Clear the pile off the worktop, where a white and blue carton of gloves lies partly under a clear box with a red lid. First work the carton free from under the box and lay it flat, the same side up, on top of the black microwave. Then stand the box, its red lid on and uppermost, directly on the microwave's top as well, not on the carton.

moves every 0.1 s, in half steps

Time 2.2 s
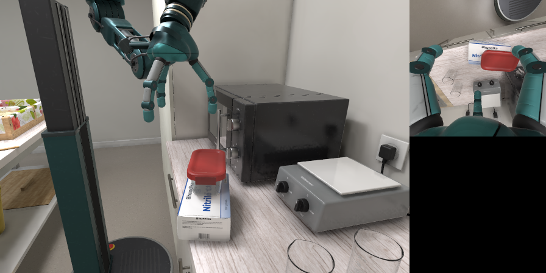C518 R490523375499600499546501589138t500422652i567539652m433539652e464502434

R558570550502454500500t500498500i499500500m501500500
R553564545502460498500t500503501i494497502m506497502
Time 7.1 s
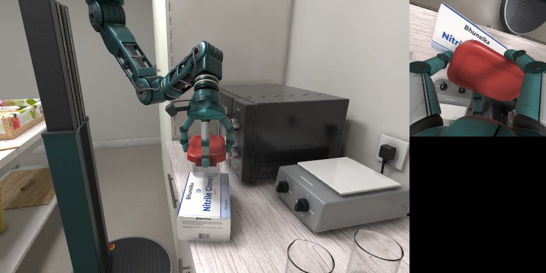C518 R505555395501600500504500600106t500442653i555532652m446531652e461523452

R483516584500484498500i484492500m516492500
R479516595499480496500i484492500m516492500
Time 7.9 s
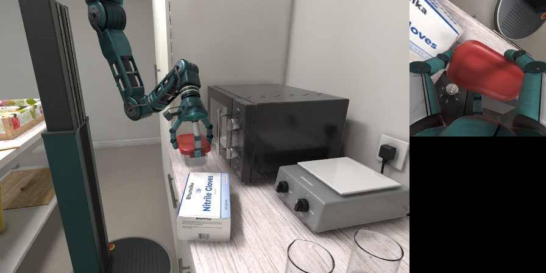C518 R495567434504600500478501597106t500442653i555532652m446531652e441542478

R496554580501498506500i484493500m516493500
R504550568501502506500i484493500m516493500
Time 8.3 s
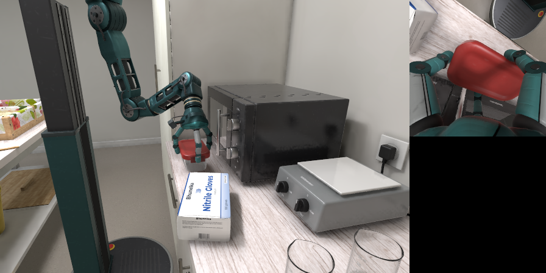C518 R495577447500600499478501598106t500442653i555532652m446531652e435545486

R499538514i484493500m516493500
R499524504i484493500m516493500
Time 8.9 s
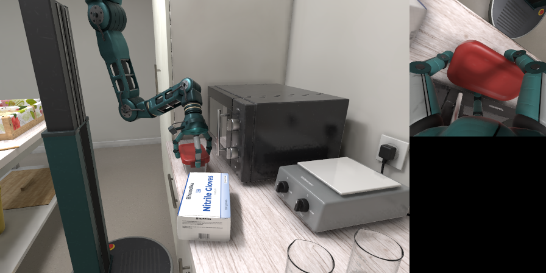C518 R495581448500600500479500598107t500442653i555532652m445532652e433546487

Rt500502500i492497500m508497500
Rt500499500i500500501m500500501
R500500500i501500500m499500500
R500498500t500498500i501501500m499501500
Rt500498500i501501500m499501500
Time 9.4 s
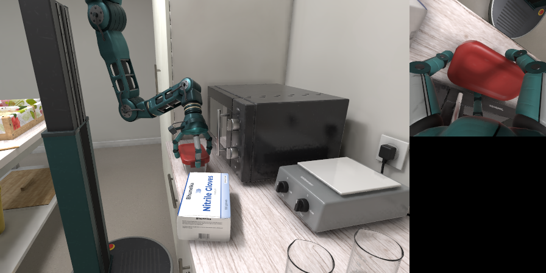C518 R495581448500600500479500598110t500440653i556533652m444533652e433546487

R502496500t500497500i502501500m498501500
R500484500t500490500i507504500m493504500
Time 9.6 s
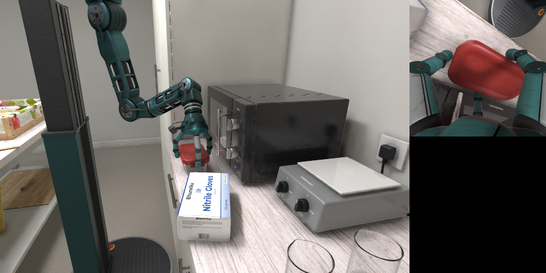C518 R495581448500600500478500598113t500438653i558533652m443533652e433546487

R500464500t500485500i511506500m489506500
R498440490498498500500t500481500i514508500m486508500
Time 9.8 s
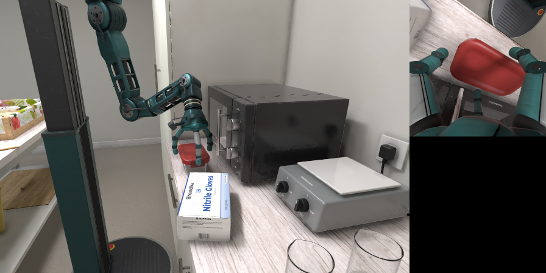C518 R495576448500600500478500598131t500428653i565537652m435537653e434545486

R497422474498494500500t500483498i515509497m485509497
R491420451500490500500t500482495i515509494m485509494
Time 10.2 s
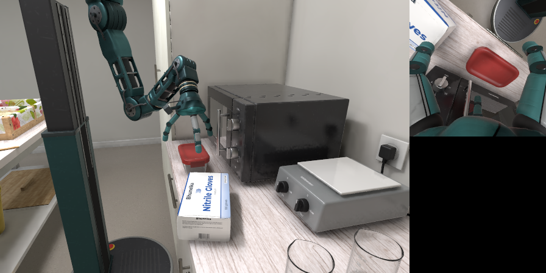C518 R492561436502600499471501596148t500407648i581547647m419547647e440543480

R498474399498500500500
R517486395498510500500t500497498
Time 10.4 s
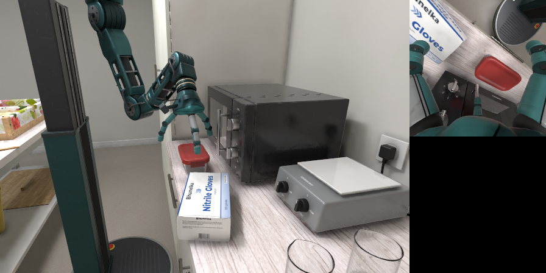C518 R492559425501600499472501596148t500403645i584548645m417548645e442541475

R529492395498516500500
R534498396498520500500
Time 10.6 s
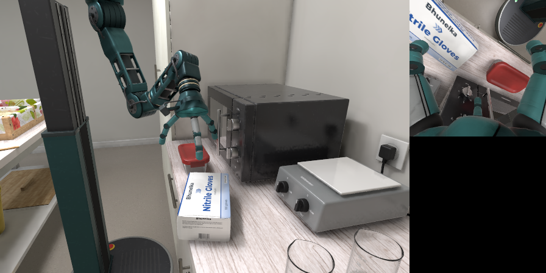C518 R495558414501600499478501598148t500403644i584548645m416548645e447538468

R536500396500522500500
R531502395500524500500
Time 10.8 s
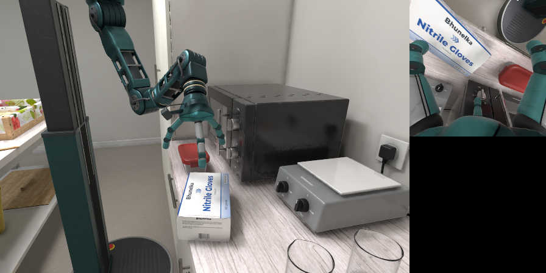C518 R499559403500600500486500599148t500403644i584548645m416548645e452533462

R527502393500526500500
R522502398498524500500
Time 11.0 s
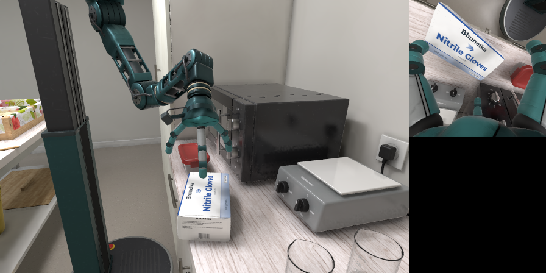C518 R501559392500600500495500600148t500403644i584548645m416548645e456527454

R519502407498520500500
R514502420500516500500
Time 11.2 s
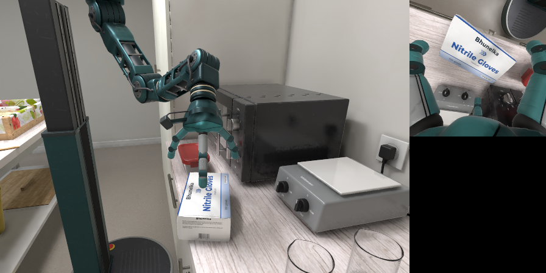C518 R503559382499600500502500600148t500403644i584548645m416548645e459520448

R510502433500514498500
R508502456498510498500
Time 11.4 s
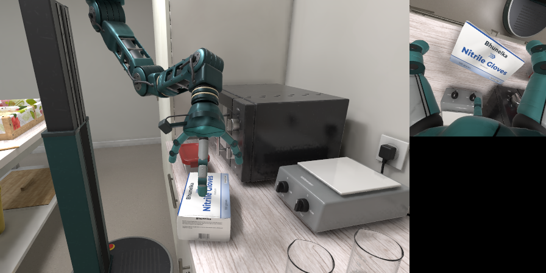C518 R504559376500600501506499600148t500403644i584548645m416548645e461514442

R505500481
hold
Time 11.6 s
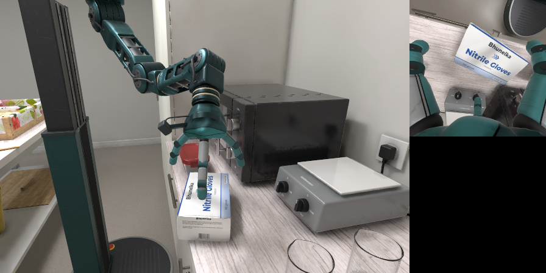C518 R504559374500600500507500600148t500403644i584548645m416548645e462511441

hold
hold
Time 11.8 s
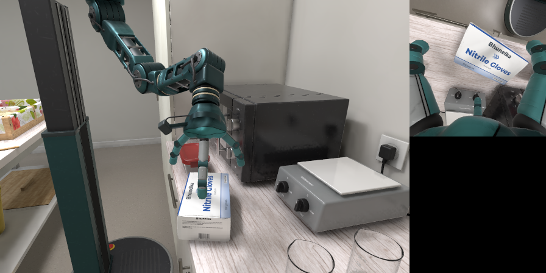C518 R504559375500600500507500600148t500403644i584548645m416548645e462512441

hold
R498526502t500502501i498499501m502499501
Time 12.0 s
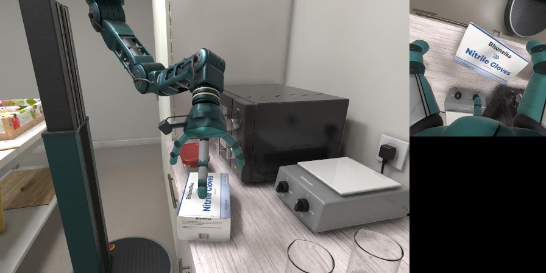C518 R504559374500600500507500600148t500403644i584548645m416548645e462512441

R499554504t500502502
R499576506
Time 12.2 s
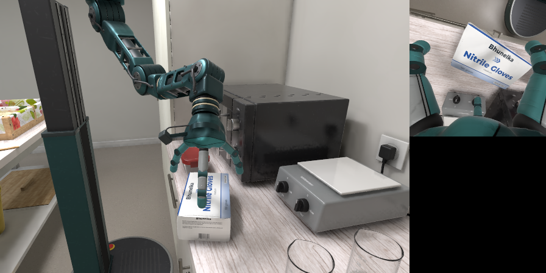C518 R504566375500600500507500600148t500404646i583548646m418548646e461513442

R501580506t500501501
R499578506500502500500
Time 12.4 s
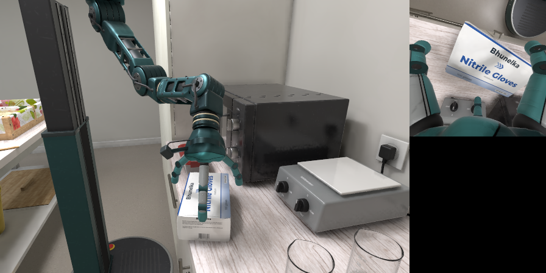C518 R504575376500600500507500600148t500405646i582547646m418547646e461514442

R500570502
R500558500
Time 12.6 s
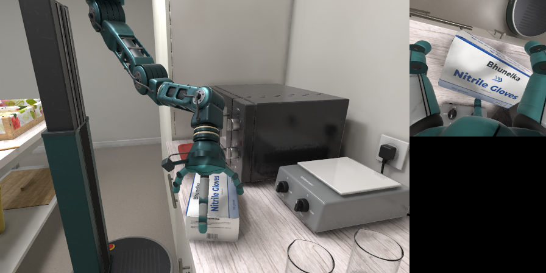C518 R504582376500600500508500600148t500405646i582547646m415549644e462513442

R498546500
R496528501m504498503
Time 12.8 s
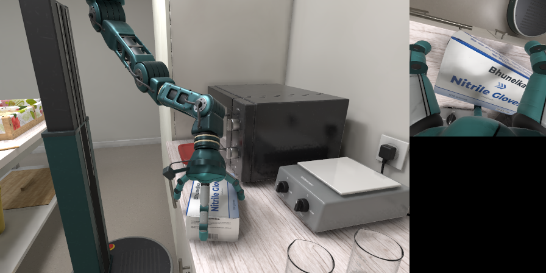C518 R505586376501600500508500600148t500405646i582547646m413550643e463511441

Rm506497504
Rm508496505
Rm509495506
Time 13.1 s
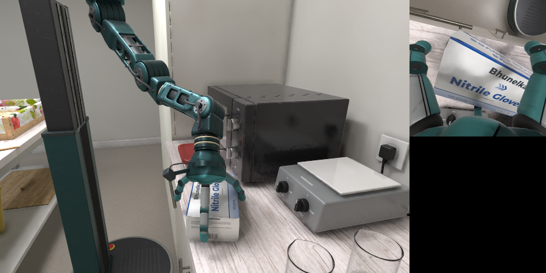C518 R505586376501600500509500600148t500405646i582547646m413550643e463510440

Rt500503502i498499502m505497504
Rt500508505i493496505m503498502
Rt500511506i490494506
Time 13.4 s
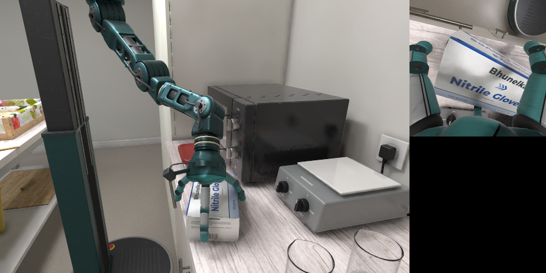C518 R505586376501600500509500600148t500408648i581547647m412551642e463510440

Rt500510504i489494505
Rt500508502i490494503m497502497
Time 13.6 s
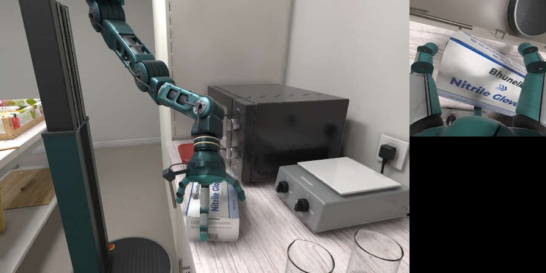C518 R505586376501600500509500600148t500415652i574543651m412551642e463510440

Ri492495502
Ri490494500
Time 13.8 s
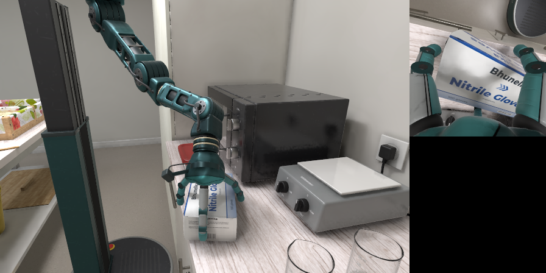C518 R504587376500600500508500600148t500419653i568539653m410552640e463510440

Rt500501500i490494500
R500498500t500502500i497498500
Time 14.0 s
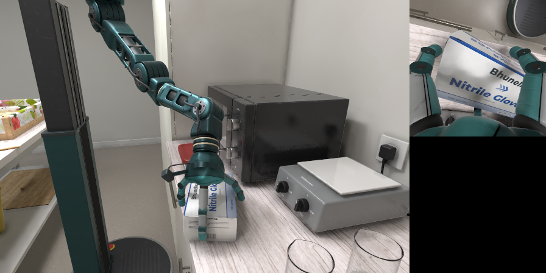C518 R504587376500600500508500600148t500420653i562536653m409552640e463511441

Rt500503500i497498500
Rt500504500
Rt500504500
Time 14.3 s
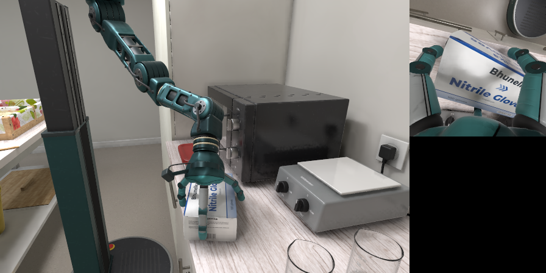C518 R504587376500600500508500600148t500423653i560534653m409552640e463511441

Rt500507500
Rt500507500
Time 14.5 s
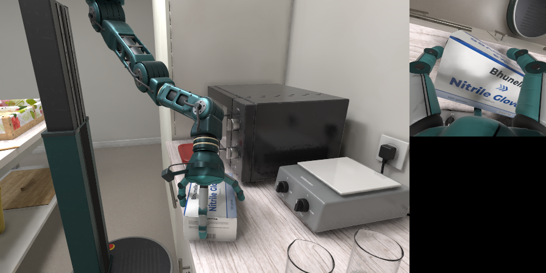C518 R504586376500600500508500600147t500426653i559534653m409552640e463511441

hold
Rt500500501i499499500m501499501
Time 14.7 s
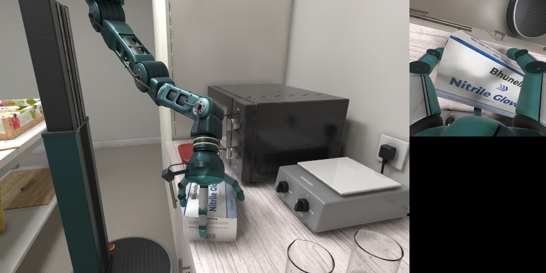C518 R504586376500600500508500600144t500431653i559534653m409552640e463511441

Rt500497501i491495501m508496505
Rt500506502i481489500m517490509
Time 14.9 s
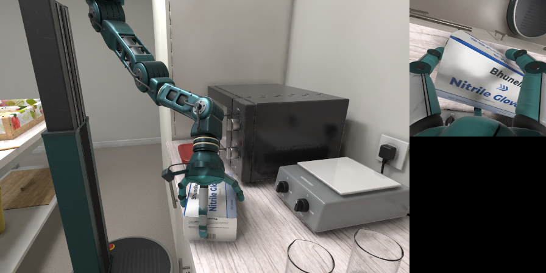C518 R504586376500600500508500600141t500429654i555532653m412551641e463511441

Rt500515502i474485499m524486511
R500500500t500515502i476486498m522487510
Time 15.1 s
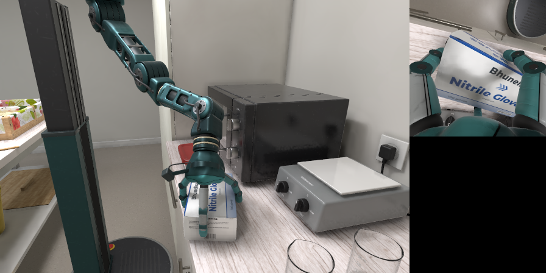C518 R504586376500600500508500600133t500432654i553531653m418547644e463511441

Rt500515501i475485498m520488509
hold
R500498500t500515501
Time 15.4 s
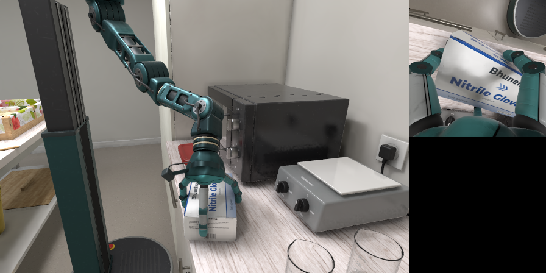C518 R504586376500600500508500600132t500432655i553530653m418547644e463511441

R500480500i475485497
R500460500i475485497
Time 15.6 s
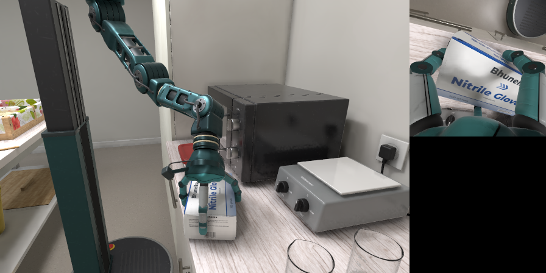C518 R504584376500600500508500600129t500434655i552530653m419547644e462512441

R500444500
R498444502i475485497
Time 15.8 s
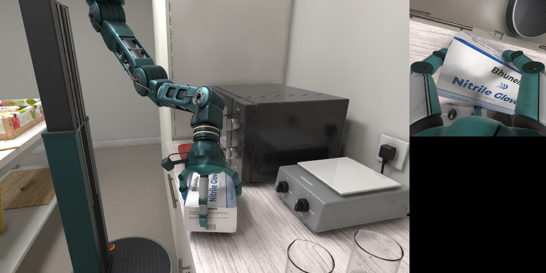C518 R504578376500600499508501600129t500435655i552530653m419547644e461514442

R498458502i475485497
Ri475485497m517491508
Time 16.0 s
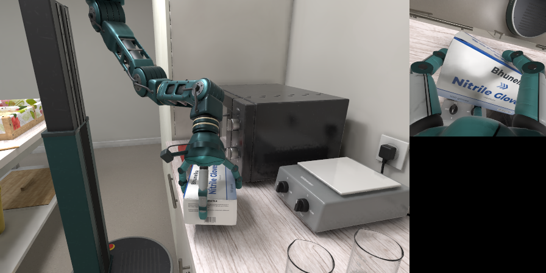C518 R504575376500600499508501600129t500435655i552530653m419547644e461515443

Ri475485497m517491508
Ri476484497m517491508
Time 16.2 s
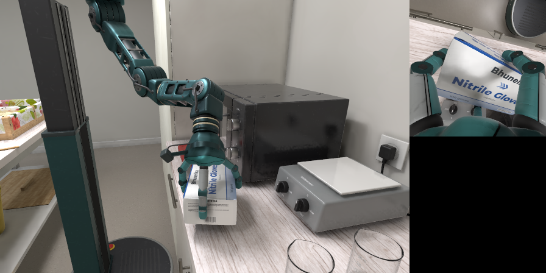C518 R504575376499600500508500600129t500435655i552530653m419547644e461515443

Ri476484497m518491508
Ri476484497m518491507
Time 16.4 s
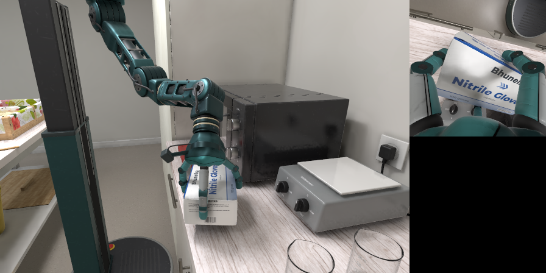C518 R504575376499600500508500600129t500435655i552530653m419547644e461514443

R500480500502498498500i476484497m518491507
R502454500504498499500i476484497m517491507
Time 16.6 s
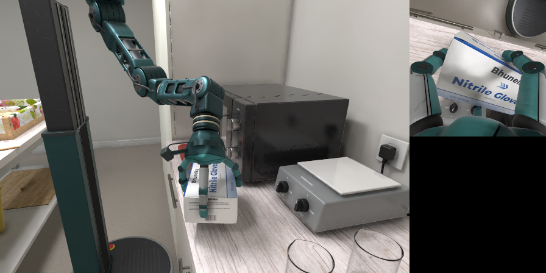C518 R504573376500600500507500600129t500435655i552530653m419547644e461515443

R502424500506496499500i476484497m517492507
R502402502508494499500t501512500i476484497m517492507
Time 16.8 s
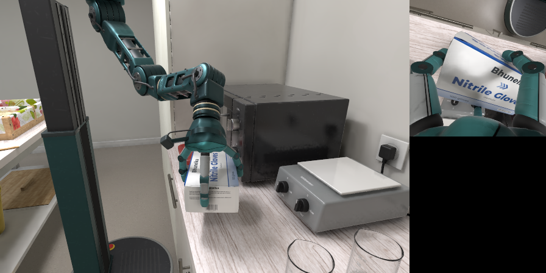C518 R504565376500600502506498600129t500435655i552530653m419547644e461513442

R501392506508494499500t501512500i476484497m517492507
R504386509506494499500t501512500i476484497m517492507
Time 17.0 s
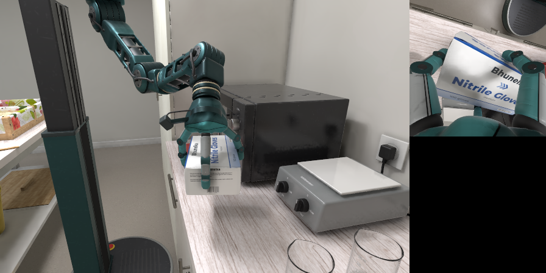C518 R505553376501600504504496600129t500435655i552530653m419547644e462511441

R507388515506492499500i476484497m517492507
R512388520508490499500i476484497m517493507
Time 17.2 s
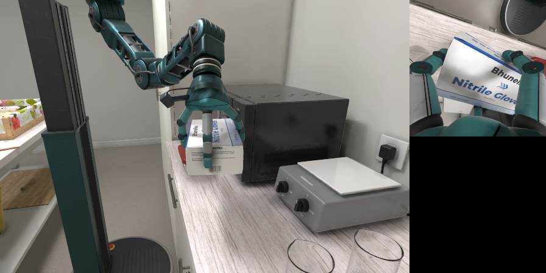C518 R505542378501600505500495600129t500435655i552530653m419547644e464508439

R515392528508490499500t501512501i476484497m517493507
R521394537506488499500t501512501i476484497m516493507
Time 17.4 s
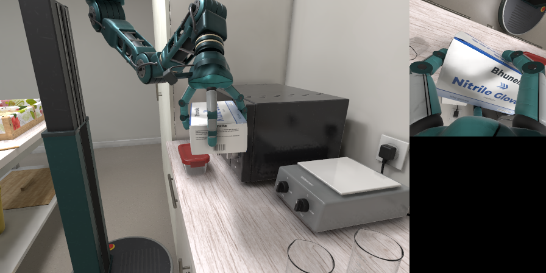C518 R507531381501600507497493600129t500435655i552530653m419547644e466504438

R527402548504488499500t501512501i476484497m516493507
R535410559504488499500t501512500i476483497m516493507
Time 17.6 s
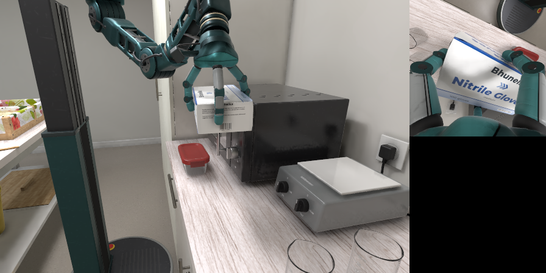C518 R510521386501600508492492599129t500435655i552530653m419547644e469500438

R543424569502490502500t501512500i476483497m516493507
R553438578500492502500t501512500i476483497m516493507
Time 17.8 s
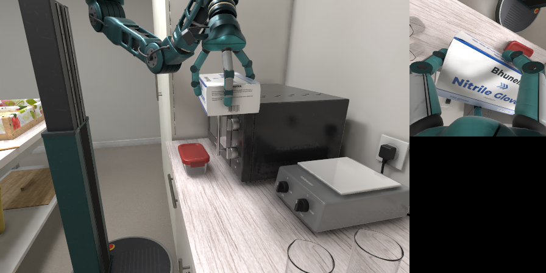C518 R515514393500600508489492599129t500435655i552530653m419547644e473497440

R558454583498492502500t501512501i476483497m516494507
R561466588498492502500t501512501i476483497m516494507
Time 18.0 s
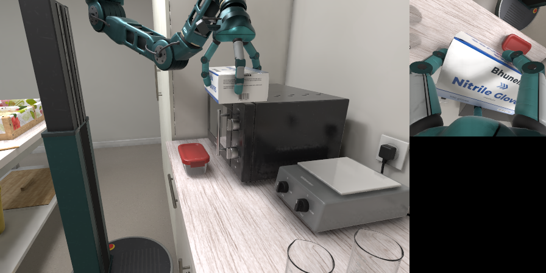C518 R522510402499600506486494599129t500435655i552530653m419547644e478495444

R563476590498494502500t501512501i476483497m516494507
R563484590498494502500t501512501i476483497m516494507
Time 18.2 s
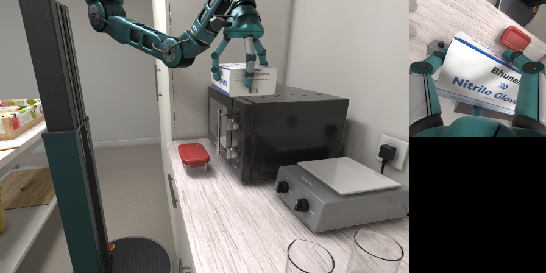C518 R529508411498600505484495599129t500435655i552530653m419547644e483493450

R563490590501494504500t501512501i476483497m516494507
R563494590501496504500t501512501i476483497m516494507
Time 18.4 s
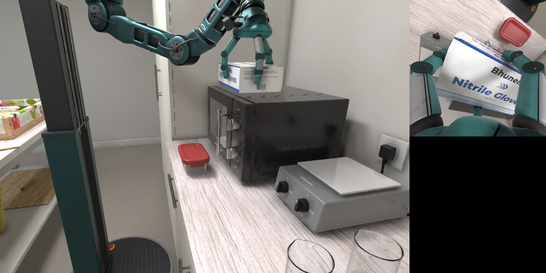C518 R535507421496600505482495598129t500435655i552530653m419547644e487492456

R563498590500496502500t501512500i476483497m516494507
R563502590500496502500t501512500i476483497m516494507
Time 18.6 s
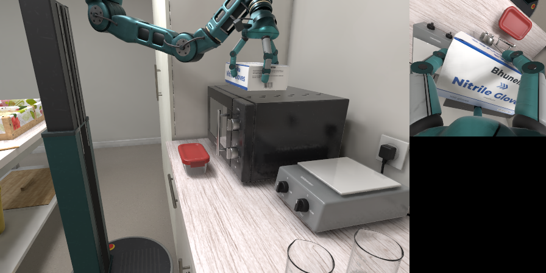C518 R542508430495600504481495598129t500435655i552530653m419547644e491489462

R561508588500496502500t501512500i476483497m516494507
R558514585t501512501i476483497m516495507
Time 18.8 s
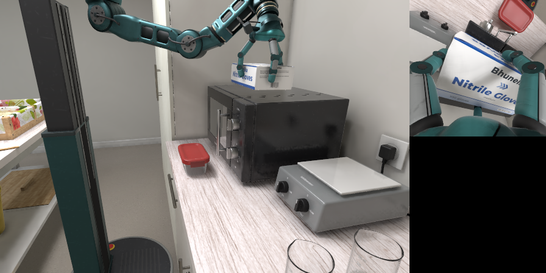C518 R549509439494600504479495598129t500435655i552530654m419547644e494486469

R550522574500498500500t501512501i476483497m516495507
R539528560t501512501i476483497m516495507
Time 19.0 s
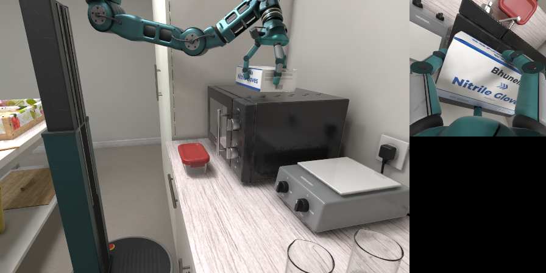C518 R554512447494600503479496598129t500435655i552530654m419547644e496484474

R525532538t501512501i475483497m516495507
R511530518t501512501i475482497m516495507
